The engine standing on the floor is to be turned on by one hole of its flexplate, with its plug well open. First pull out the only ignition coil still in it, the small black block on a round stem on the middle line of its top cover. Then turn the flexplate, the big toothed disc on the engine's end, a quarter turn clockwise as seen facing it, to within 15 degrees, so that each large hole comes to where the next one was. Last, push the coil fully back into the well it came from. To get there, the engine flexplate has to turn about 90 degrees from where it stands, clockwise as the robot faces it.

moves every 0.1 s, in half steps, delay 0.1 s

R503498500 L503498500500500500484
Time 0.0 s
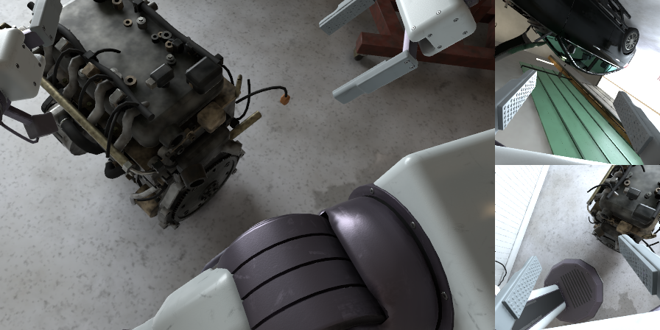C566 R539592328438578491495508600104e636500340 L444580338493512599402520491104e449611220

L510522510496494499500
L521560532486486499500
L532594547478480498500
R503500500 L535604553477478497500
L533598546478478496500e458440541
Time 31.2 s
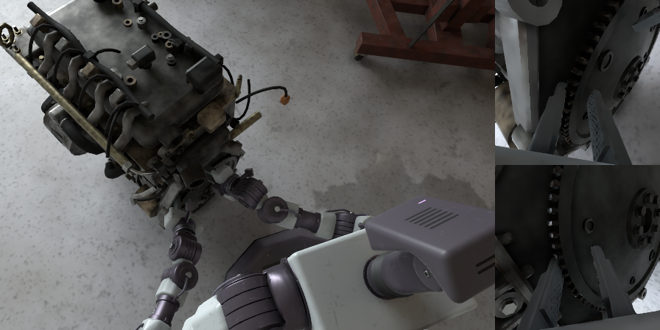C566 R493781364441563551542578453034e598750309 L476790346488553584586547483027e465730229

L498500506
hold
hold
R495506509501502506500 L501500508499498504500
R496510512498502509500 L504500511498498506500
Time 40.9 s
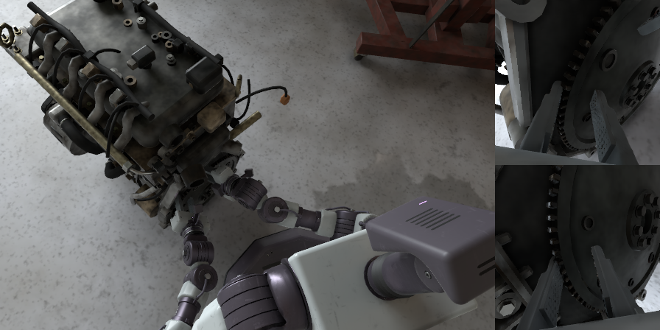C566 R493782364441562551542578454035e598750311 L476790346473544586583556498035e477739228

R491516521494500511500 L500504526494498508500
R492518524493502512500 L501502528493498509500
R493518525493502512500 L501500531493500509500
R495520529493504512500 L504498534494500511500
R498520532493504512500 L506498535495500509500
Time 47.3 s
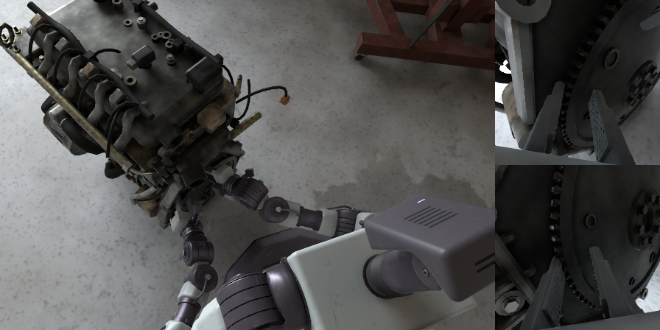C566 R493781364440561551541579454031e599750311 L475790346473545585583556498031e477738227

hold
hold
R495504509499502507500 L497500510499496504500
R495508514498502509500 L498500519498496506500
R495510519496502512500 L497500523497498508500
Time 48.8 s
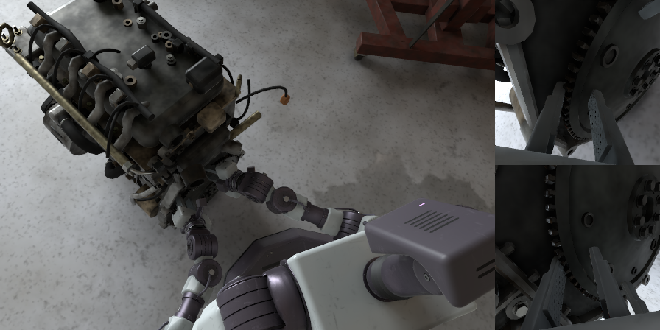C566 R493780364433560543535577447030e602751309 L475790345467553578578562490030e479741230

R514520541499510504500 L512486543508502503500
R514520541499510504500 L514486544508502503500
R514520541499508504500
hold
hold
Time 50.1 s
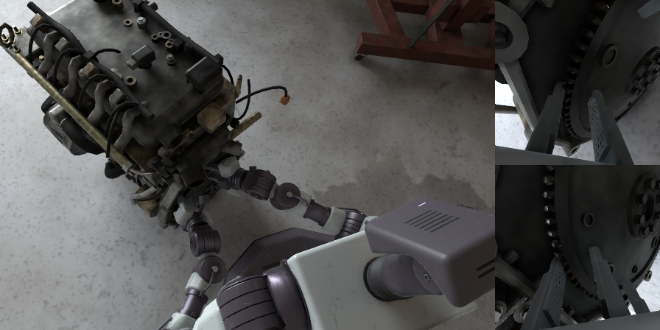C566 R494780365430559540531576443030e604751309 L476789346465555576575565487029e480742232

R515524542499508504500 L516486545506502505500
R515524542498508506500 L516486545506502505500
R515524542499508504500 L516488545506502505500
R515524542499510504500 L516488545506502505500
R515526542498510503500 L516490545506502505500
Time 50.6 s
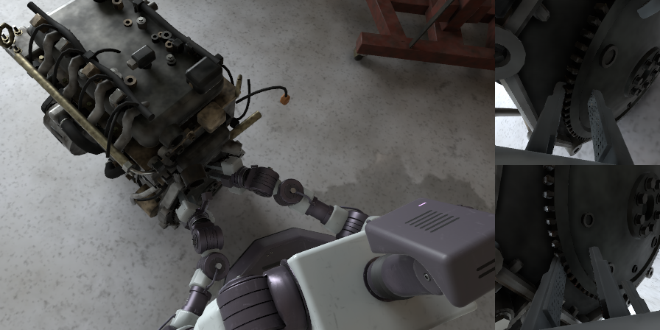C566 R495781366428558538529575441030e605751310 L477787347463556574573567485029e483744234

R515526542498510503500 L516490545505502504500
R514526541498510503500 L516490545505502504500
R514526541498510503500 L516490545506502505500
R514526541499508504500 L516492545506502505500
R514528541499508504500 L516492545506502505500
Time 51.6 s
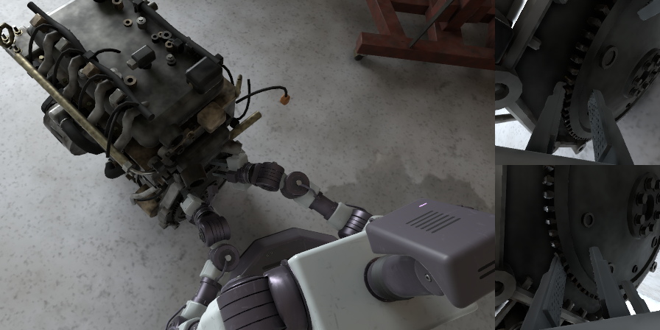C566 R498781369424555534523572435030e607751311 L479785350459559570568571480029e488747240

R512530540498508503500 L516496545504502505500
R512530540498508503500 L516496545504502505500
R512530540498510503500 L516498545504502505500
R512530540499510502500 L516498545504502505500
R511530539499510502500 L514498544
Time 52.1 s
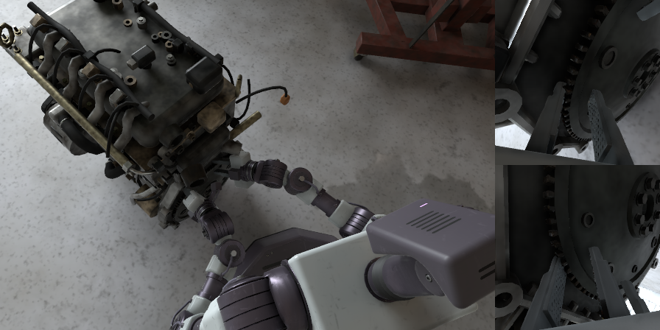C566 R499782370421553531521570432030e608751312 L480784351457560567566572477029e492749244

R511530539498510503500 L514500544504502505500
R512532537498508503500 L514500544504504505500
R512532537498508503500 L514500544504504505500
R512532537498510503500 L514500544504502505500
R512532537498510503500 L514502544504502505500
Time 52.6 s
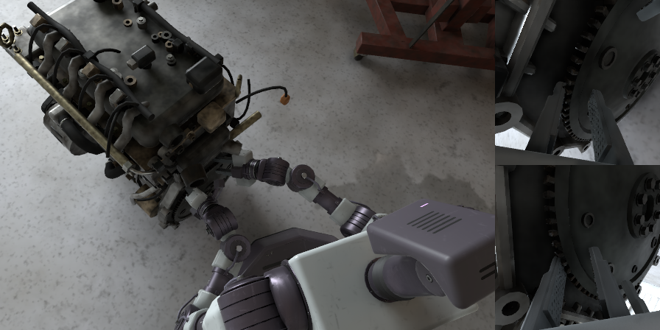C566 R500783371419552529518568429030e609751313 L481783352455561565563573475029e495751247

R510532536498510503500 L514502544504502505500
R510532536499510502500 L514502544504504505500
R510534536499510502500 L514502544502502507500
R510534536498510503500 L514504544502502507500
R509534535498508503500 L512504543504502505500
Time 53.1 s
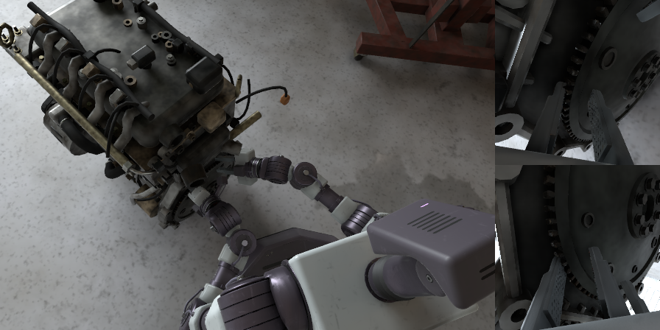C566 R501783372418550527516566427030e609751314 L482782353453562563560575472029e499752252

R509534535499508502500 L512504543504504505500
R499504502500500497500 L499504502500500500500
hold
hold
hold
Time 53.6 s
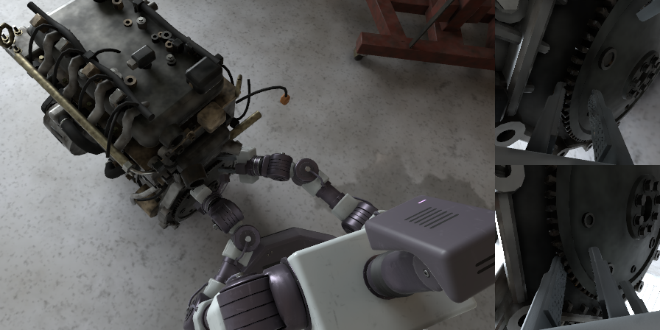C566 R502784373418551525517564425029e610751315 L483782354453563562559575470029e500753252

R497504500503504502500 L499506502
R497504500503504502510 L497506500502498501510
R496504499503502502505 L497506500502498501505
hold
hold
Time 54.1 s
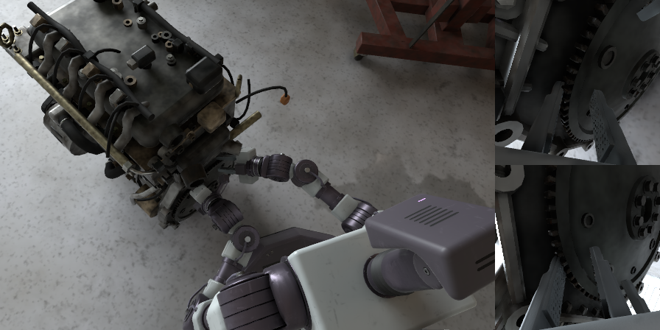C566 R501784373418550526516565426033e610751314 L483783354453562562559575470034e500753252

R503496500504504498500 L502496497507500498500
R512490497516508489500 L509490489517500491500
R517484491525510481500 L510488480527502485500
R513480480524506478500 L503494470529502482500
R496478472524504478500 L492504468526502480500
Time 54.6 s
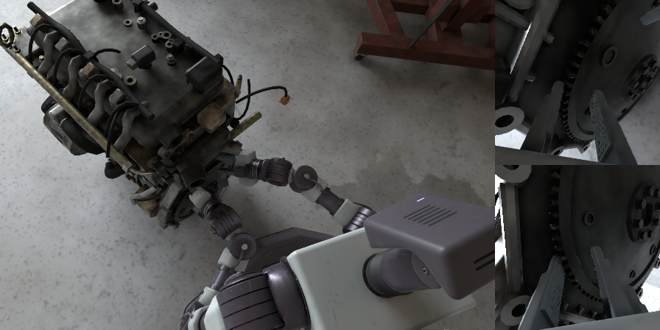C566 R503782371423553535519571432033e611752309 L484781351456558569564574479034e493750241

R482482468526502477500 L482516468526502477500
R473486466527502475500 L478520470527502475500
R470488467525500474500 L476524469528500474500
R469490468525500474500 L475526473527500475500
R466496476524502476500 L475528483526502477500
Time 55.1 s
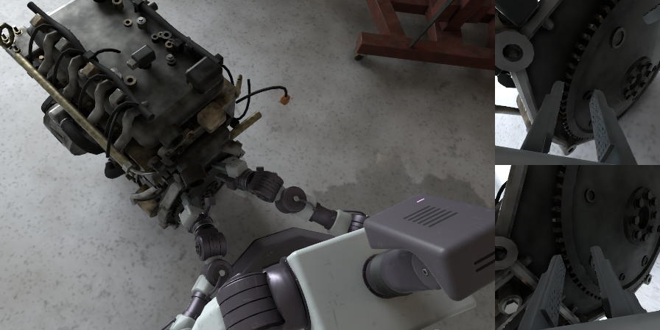C566 R498778364435559547533578447033e605752308 L479786344467549581578563494034e478739228

R468504485520502480500 L476526494522502482500
R476508499 L484518508
R487510507 L492512514
R491506508 L496506515
R496504505
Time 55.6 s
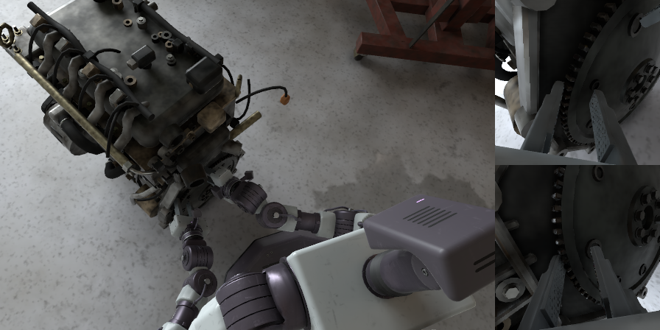C566 R492780362441561554541580456033e598749311 L475791344473542586584555500034e475737228

hold
hold
R499502502502500501466 L499500502500500500466
hold
L500500503
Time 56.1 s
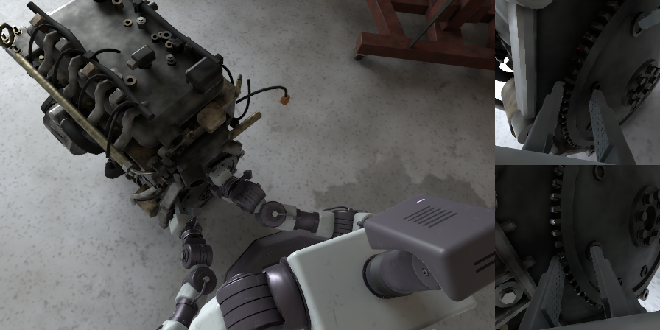C566 R492780363441560554541580456031e598749311 L475791345473542586584555500031e475737228

hold
hold
hold
hold
R495504509499502504500 L500500510499498504500
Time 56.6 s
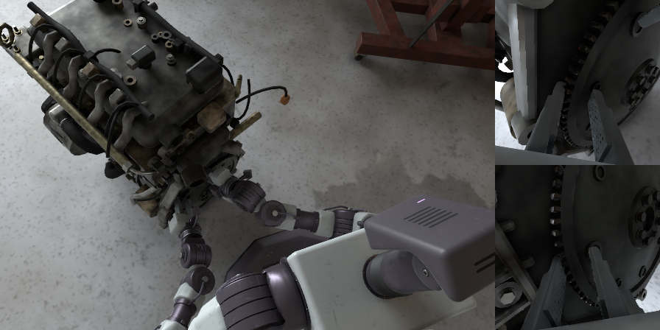C566 R492780363442561553543579456029e597749311 L475791345474543586584554499030e474737228

R495508516497502508500 L501500518495496506500
R497510520494502511500 L500500523494496508500
R497512523493504512500 L503498525495498509500
R500514526493504512500 L505496526495500509500
R504514528493504512500 L507494531495500509500
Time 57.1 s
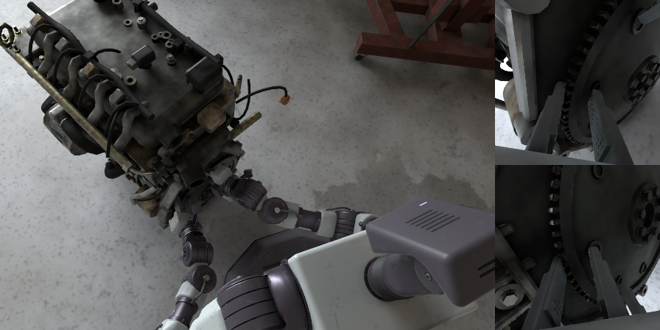C566 R492780362439561550540579453029e599750310 L475791345471547584582557496029e475738229

R505516532494504511500 L507492533497500508500
R509516535495506509500 L509490535499500507500
R510518536495508509500 L510488536502500507500
R511518539497508508500 L512488537504500505500
R512518540498508506500 L512486540505500504500
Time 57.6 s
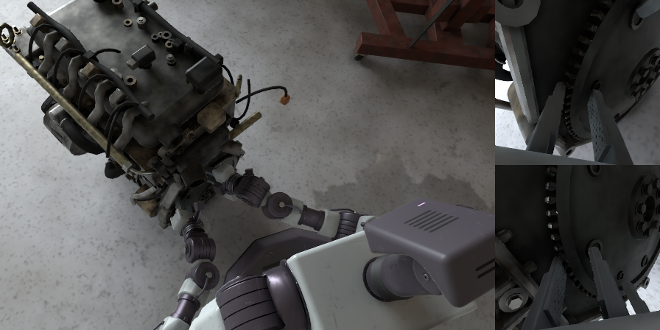C566 R492780363435560546537578449029e601751309 L474791345468551580579561492029e475739230

R514520541498508506500 L514486541506502502500
R515520542 L515484542508502503500
R517520544499510504500 L515484542508502503500
R517522544499510504500 L515484542506502502500
R517522544499510504500 L517484544506502502500
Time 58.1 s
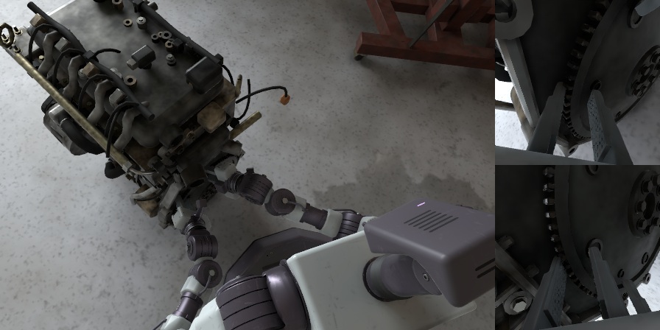C566 R492780363432559543534578447029e602751309 L475790345466553578577564490028e476740231

R518522545498510503500 L517484544506502502500
R518522545498510503500 L517486544508502503500
R518524545496510505500 L517488544506502502500
R518524545496510505500 L517488544506500502500
R518524545496510505500 L517488544506502502500
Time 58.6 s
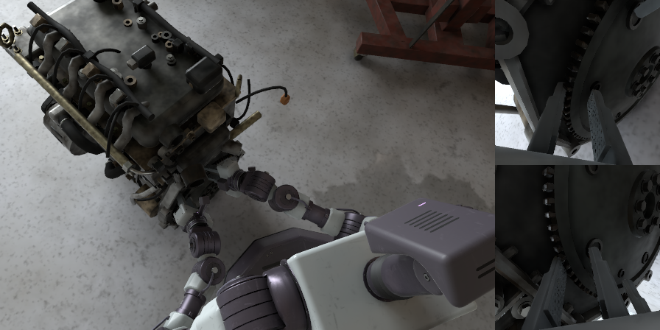C566 R493780364430559541532577444029e603751309 L476789346464554576574566488028e478741233

R518526545496510505500 L517488544505502504500
R518526545498510503500 L517490544505502504500
R518526545498510503500 L517490544505502504500e513516533
R518526545498510503500 L517490544506502502500
R518528545498510503500 L517490544506502502500
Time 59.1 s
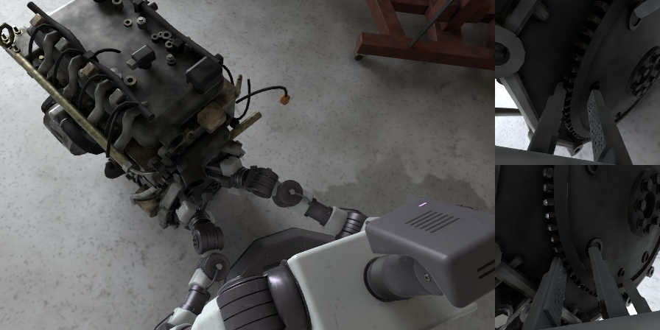C566 R495780365428557538529575441029e604752309 L477787347462556574572568485028e479742236

R518528545498510503500 L517492544506502502500
R518528545498510503500 L517492544505502504500
R518530545498510503500 L517492544503502502500
R518530545498510503500 L517494544503502502500
R517530544498510503500 L517494544505502504500
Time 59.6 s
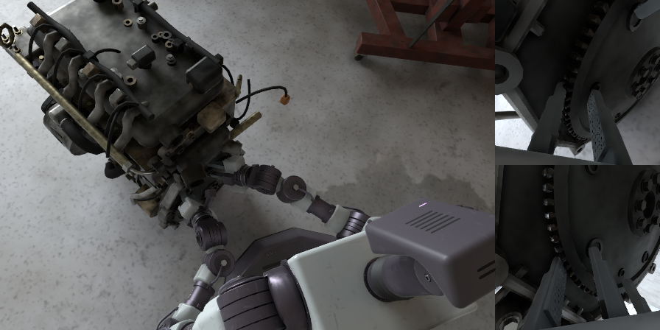C566 R496780367425556536526574438029e605752309 L478786348460557572570570483028e482744238

R517530544498510503500 L517494544505502504500
R517530544498510503500e499500502 L517496544505502504500
R517532544498510503500 L517496544503502502500
R517532544498510503500 L517496544503504502500
R515532542498510503500 L517498544503504502500
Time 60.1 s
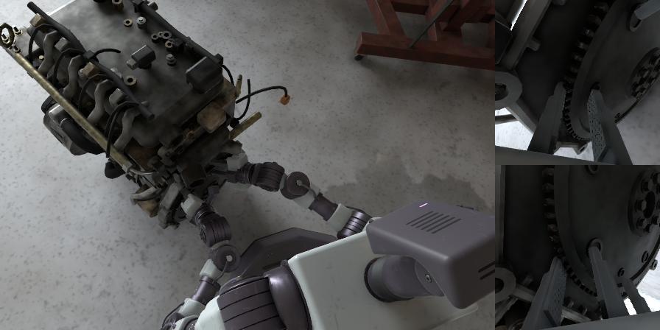C566 R497781368423554533523572435029e606752309 L479785350458558570567572480028e485747241

R515532542499510502500 L515498542505502504500
R515534542497512500500 L515500542505502504500
R515534542496512502500 L515500542505502504500
R515534542496510502500 L517500544503502502500
R515534542496510502500 L517500544503502502500
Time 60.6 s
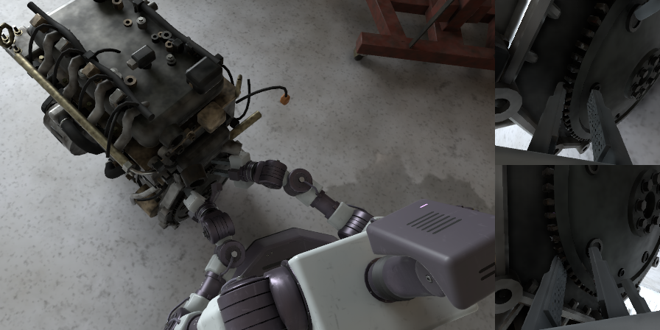C566 R498781370421553531520570432029e607752310 L480784351456559568564573477028e488748245

R514534541496510502500 L515502542503502502500
R515536539498510503500 L515502542502502504500
R515536539498510503500 L516504541502504504500
R515536539496510502500 L516504541502504504500
R513536538497510500500 L516504541503504502500
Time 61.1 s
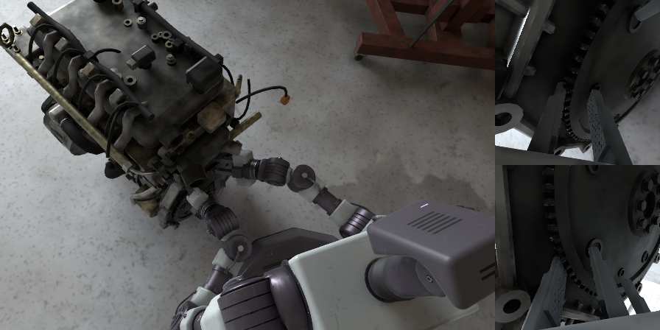C566 R500782371418550529517568429029e608751312 L481783352454560566561575475028e492750248

R513536538497512500500 L516504541502502504500
R513538538497512500500 L515506539
L513506538503502502500
L512508537
hold
